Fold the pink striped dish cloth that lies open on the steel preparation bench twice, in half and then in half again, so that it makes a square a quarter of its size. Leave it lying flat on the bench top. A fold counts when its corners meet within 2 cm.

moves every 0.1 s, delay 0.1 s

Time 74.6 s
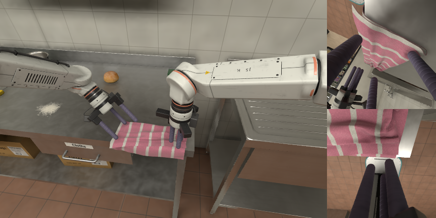C541 R511624344499600494576504565024e592532299 L462625367561576477474547584099e394524303

R501519498499500498503
R501516503500502500500
R500511508501505500506
R499506512501508500500
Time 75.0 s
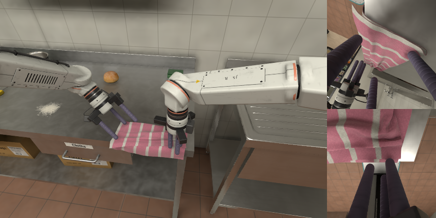C541 R511631346501600493578503562032e590535301 L462625367561576477473547584099e393524303

R498502514500510500506
R498500515500509500500
R498499515500508501507
R497499515501507501500
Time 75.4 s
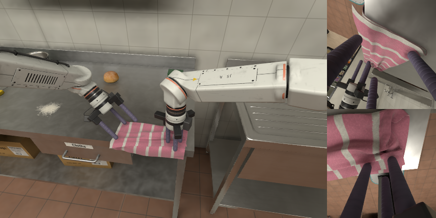C541 R510631352500600493586504551046e587537304 L462625367561576477473547584099e394524303

R496499515501506500506
R497499515500505500500
R498499514500504500504
R498499513501503500500
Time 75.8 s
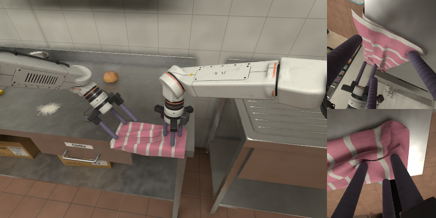C541 R508631359500600493590503544055e583539306 L462625367561576477473547584099e394524303

R498499511501503500500
R499499506
hold
hold
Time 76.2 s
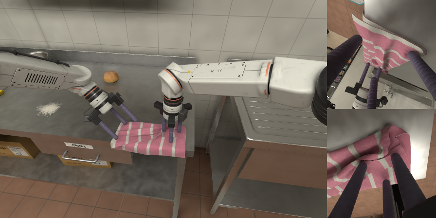C541 R507631362500600494591503541056e581540306 L462625367561576477473547584099e394524303

hold
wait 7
R501501500506501500500
R501502501511502499500
R500501500509501499500
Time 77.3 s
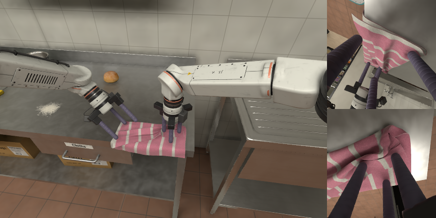C541 R507632363500600502592499540056e583538305 L462625367561576477473547584099e394524303

R500501500506500500509
R500502502503496500500
R499502504500492500519
R498502505499491500500
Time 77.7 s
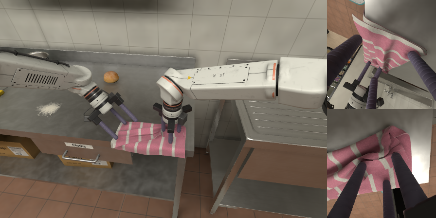C541 R507632364500600507589497545075e583538305 L462625367561576477473547584099e394524303

R498503505499492500509
R498503505500493500500
R498503504500493500510
R498502505500494500500
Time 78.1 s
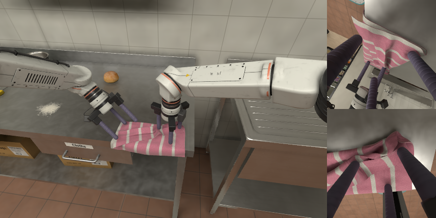C541 R505632366499600505583498555094e581539306 L462625367561576477473547584099e394524303

R498503505500495500510
R498502505500495500500
R498503504500495500510
R498502505501496500500
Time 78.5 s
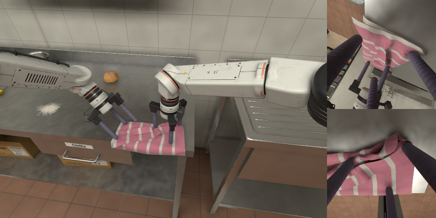C541 R504632369499600503579499561114e579540307 L462625367561576477473547584099e394524303

R498502504501496500500
R499502503
hold
R501502500501500500500
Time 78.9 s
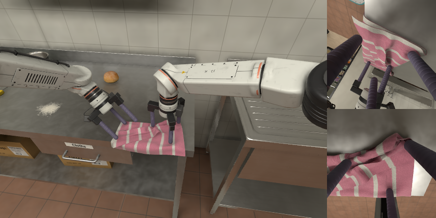C541 R503632370499600503577499564114e577541308 L462625367561576477473547584099e394524303

R501502500
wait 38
R501498500501499507494
R501493500501499515490
R505491500502498519490
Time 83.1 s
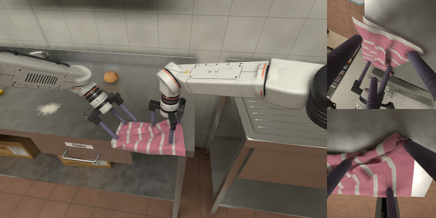C541 R504631370489599503576506565104e585543307 L462625367561575477474547584099e394524303

R507491501502496520478
R508494502502494520500
R508496503502493520478
R509498503503493519500
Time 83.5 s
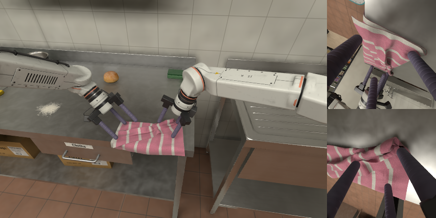C541 R506628371460591504566525571066e603554302 L462625367561576477473547584099e393524303

R509500503505492517493
R507503502509493512500
R504504501512495507512
R501501502508497503500
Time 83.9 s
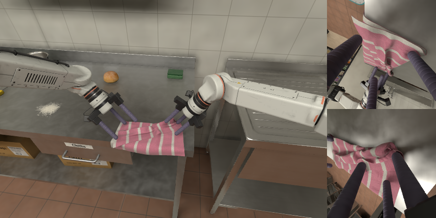C541 R509629372443581510553527581059e614564297 L462625367561576477473547584099e393524303

R499499504503498501524
R497502505500498500500
R497503505499498500512
R497502506499499500500
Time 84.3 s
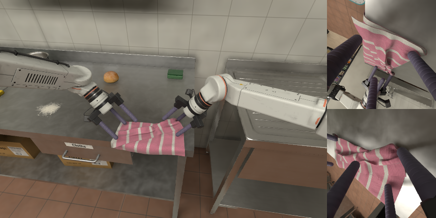C541 R508627375441580510550526583094e613564298 L462625367561576477473547584099e394524303

R497503504499499499500
R498502503
R499502501501500500500
hold
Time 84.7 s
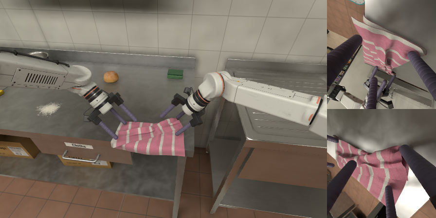C541 R508627376442581508549527583094e612565299 L462625367561576477473547584099e394524303

hold
hold
hold
R502498504497502492500
R504496509494504484492
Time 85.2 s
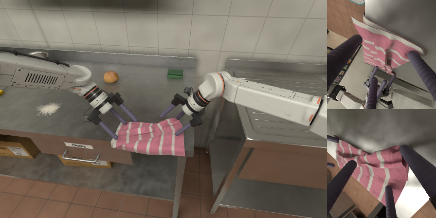C541 R508627377445583507551527582095e609562301 L462625367561576477473547584099e393524303

R501495510495502480500
R501498508495500478488
R501499508495498476500
R501500508495497476493
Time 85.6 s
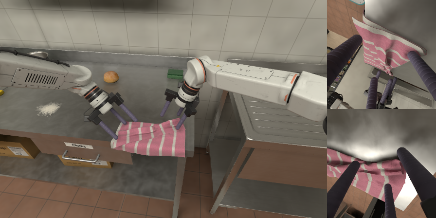C541 R509627381474597499558516580083e589550308 L462625367561576477473547584099e393524303

R500503507497497477500
R500507506499497480500
R501509503502499489500
R501511500504500497489
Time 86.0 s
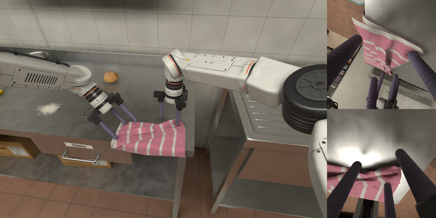C541 R509630384501600497557502582076e570547311 L462625367561575477474547584099e394524303

R501507500504500501500
R499502501502500501489
R498499502
R498499502500500500489
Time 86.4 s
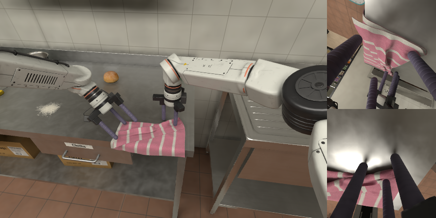C541 R508632385500600500557500582053e571547311 L462625367561576477473547584099e394524303

R499499502
R500500501500500500489
R500500501
R500499502500500500489
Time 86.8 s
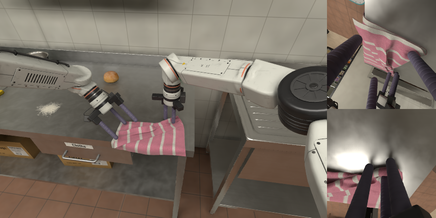C541 R508632386500600500557500582031e569548311 L462625367561576477473547584099e394524303

hold
R500499500499500500490
R500499500499500500490
R500499500500500500495
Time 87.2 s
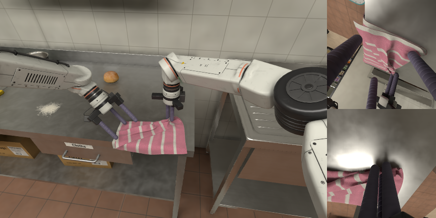C541 R507632387500600499558501582010e568549312 L462625367561576477473547584099e394524303

R501500499500500500495
R501500499500500500495
hold
R500499499
hold
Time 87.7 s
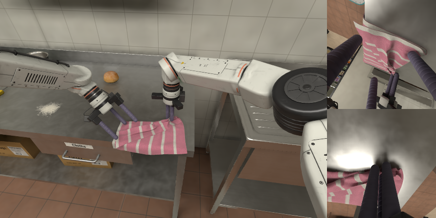C541 R507632387501600499558501582009e568549312 L462625367561576477473547584099e394524303

hold
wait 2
R503494497501504500500
R504489494501508500500
R505486492501510501500e506489496
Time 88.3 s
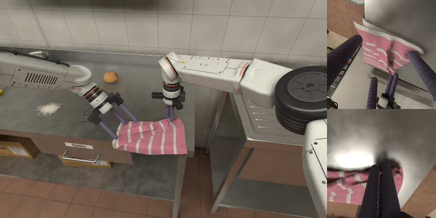C541 R508629386501600500562500578009e569547311 L462625367561576477473547584099e394524303

R505488490501511501500
R506488488500512500500
R506489487500513500500
R506490487500514500500
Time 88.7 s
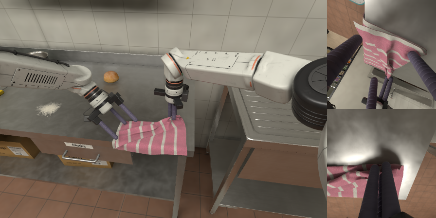C541 R510624381500600501576500565009e574541308 L462624367561576477473547584099e394524303

R505492488500512500500
R503494493499507500500
hold
R501500499
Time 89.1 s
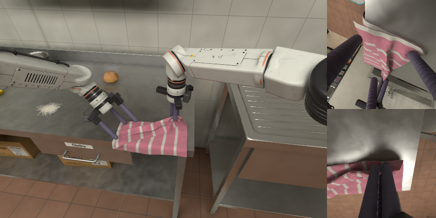C541 R511622378500600500583500556009e577539307 L462624367561576477473547584099e394524303

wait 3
R501499499
R502499499
hold
R501499499
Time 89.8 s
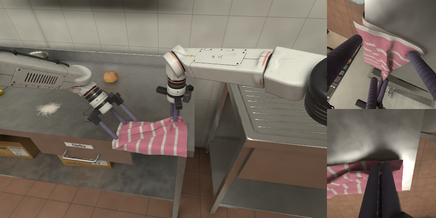C541 R512622378500600500583500556009e577539307 L462624367561576477473547584099e394524303

hold
hold
R500499505501501500500 L501502504
R500499511501502500500 L500502510
R500500514500502500500 L500502513
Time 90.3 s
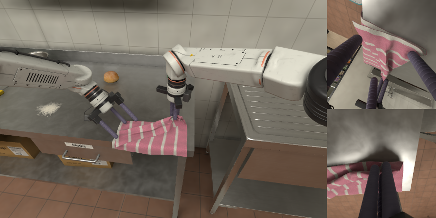C541 R511622381500600501584499555009e575539308 L462624369561576477473547584099e395525305

R500500515500502500500 L500502515
R500499515501502500500 L500502515
R500499515501502500500 L500502514
R500499515500502500500 L499502514
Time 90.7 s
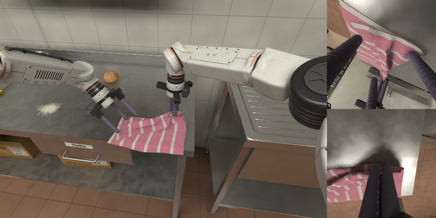C541 R511622388500600501585499552009e570542310 L462624376561576476474548584099e397528308

R500499515500502500500 L500502515
R500499514 L500502513
R500500510501501500500 L500502510
R500499505 L500502505
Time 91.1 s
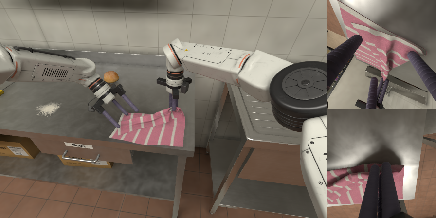C541 R511622394500600500586499550009e564546311 L461624382561576476473548584099e400531312

hold
L501502499
hold
R502499498500501501500
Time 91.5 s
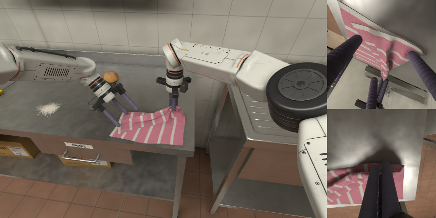C541 R511622394500600501586499550009e564546311 L461624383561576477473548584099e400532312

R503499492500502501500
R504498485500503500500
R504498481499504500500
R505499480499504500500
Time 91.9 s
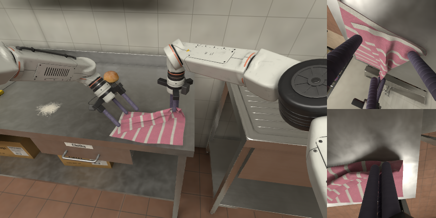C541 R512621389500600501589500546009e569543310 L461624383561576477473547584099e400532312

R505501481500504500500
R504503481500505500500
R504506483499504500500
R504507485499504500500
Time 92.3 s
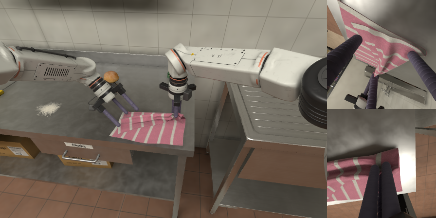C541 R513623382500600501591500540009e577540308 L461624383561576477473547584099e400532312

R503509487
R502509489500502500500
R502509490
R502508493
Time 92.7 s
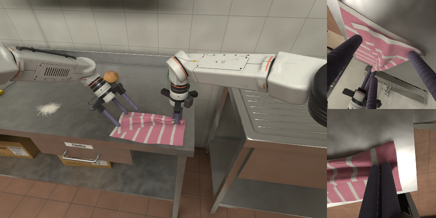C541 R514627377500600500593500537009e580540307 L461624383561576477473547584099e400532312

R501505496
hold
hold
hold
R501501498
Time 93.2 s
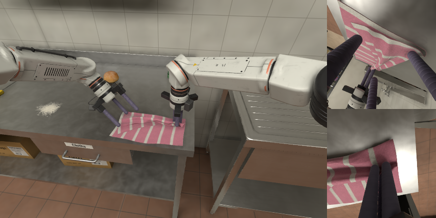C541 R514629376500600500593500537009e581541307 L461624383561576477473547584099e400532312

R501503498
R501504499
R501504499500500500514
hold
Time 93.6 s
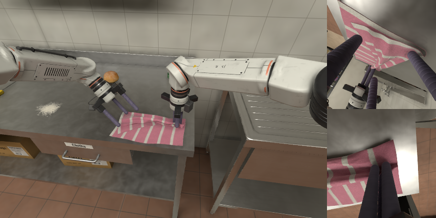C541 R514630376500600500593500537008e581542307 L461624383561576477473547584099e400532312

R501501498
hold
R500499499500500500515
hold
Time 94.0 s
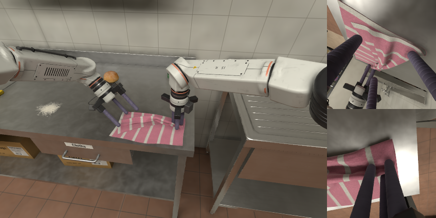C541 R514631375500600500593500537037e581542307 L461624383561576477473547584099e400532312

hold
R501499499
R501498499501499501508
R499496499505494504500
R498494500509488507509
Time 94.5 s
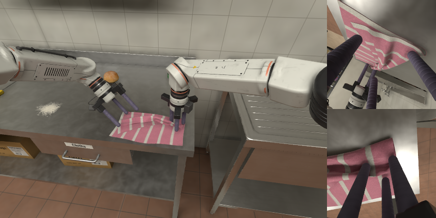C541 R514630375499600502592500539046e584541306 L461624383561576477473547584099e401532312

R497493500511485509500
R496492499511484512511
R497491499508484515500
R498491498504486517511
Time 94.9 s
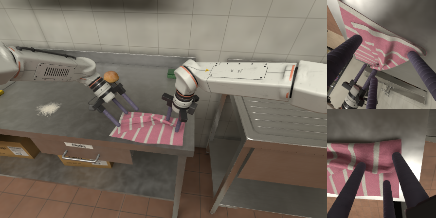C541 R512627375482597515580506559066e598545302 L461624383561576477473547584099e400532312

R498491498499488519500
R498492498495490520510
R499492498494491520500
R499493497493492520505
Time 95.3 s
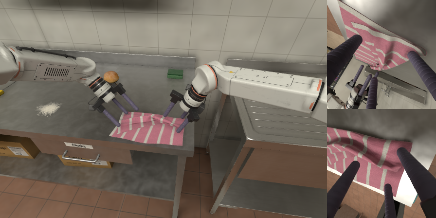C541 R511624375453588507564528572087e609557299 L461624383561576477473547584099e400532312

R499497497493494517500
R499503498494496512500
R500507498495498506500
R500508498497499502500
